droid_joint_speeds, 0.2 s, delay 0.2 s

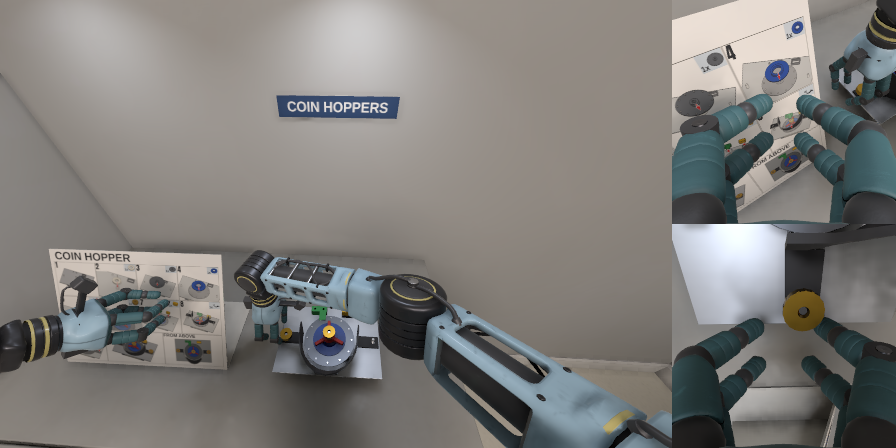R joints 68 -15 -89 48 70 -81 -107, 462 118 66, -1 0 -100, -99 17 1, 39, tips 19 -23 131, 19 32 132, -19 23 131, -19 -24 131. L joints 48 108 -72 124 145 -21 21, 441 331 229, 63 -53 -57, -64 -77 0, 18, tips 18 17 130, 19 -17 131, -19 -17 131, -19 17 131. Torso joints 813. Base. Camera 136 -7 664, 77 -8 -63, -11 -99 0

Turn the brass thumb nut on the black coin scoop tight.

[-0.03, 0.84, -0.09, 1.35, -0.06, -0.10, 0.51, 0.72, 0.000, 0.000, 0.000, 0.000, 0.011, 0.002, 0.000, 0.000, 0.000, 0.000, 0.000, 0.000, 0.02, 0.00, -0.03, 0.00, 0.02, 0.00, -0.03, 0.83, 0.000, 0.000, 0.000, 0.000, 0.000, 0.000, 0.000, 0.000, 0.000, 0.000, 0.000, 0.000, 0.002, 0.000, 0.000, 0.00]
